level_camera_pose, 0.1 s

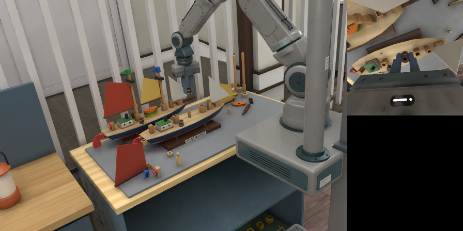R -4 516 1357, 0 100 0, 95 0 31, 19. Base. Camera 703, -6 42 91, 99 13 0
R499629589500600500595500531019 B500500500

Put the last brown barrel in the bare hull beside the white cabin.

R488633582500600500595500531000
